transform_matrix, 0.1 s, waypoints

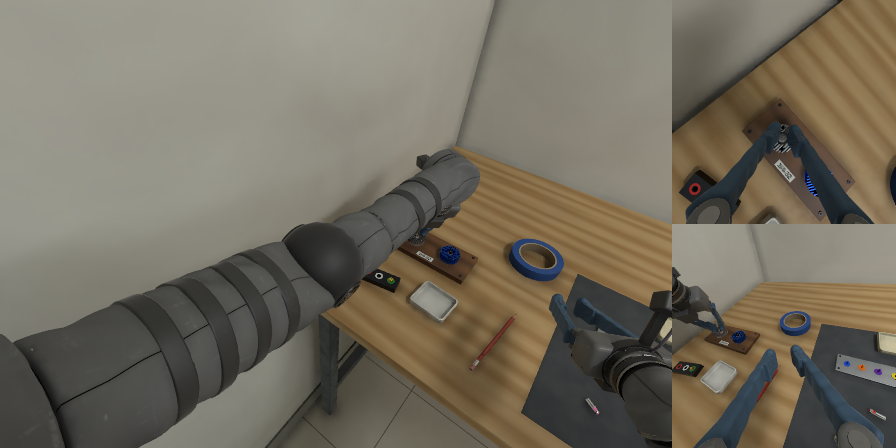R 563 -230 141, 87 12 -47, 14 -99 0, 22. L 768 43 50, 40 14 -91, 33 -94 0, 12. Camera 119 35 639, 69 23 -68, 33 -94 1
right matrix: 0.468 0.139 0.872 0.563 0.062 -0.990 0.125 -0.230 0.881 -0.005 -0.472 0.141; gripper: 0.022
left matrix: 0.856 0.328 0.401 0.768 0.297 -0.945 0.139 0.043 0.424 0.000 -0.906 0.050; gripper: 0.012

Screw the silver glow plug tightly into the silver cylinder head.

right matrix: 0.461 0.143 0.876 0.563 0.068 -0.990 0.126 -0.230 0.885 0.001 -0.466 0.141
left matrix: 0.853 0.343 0.393 0.766 0.312 -0.939 0.142 0.042 0.418 0.001 -0.908 0.046; gripper: 0.000
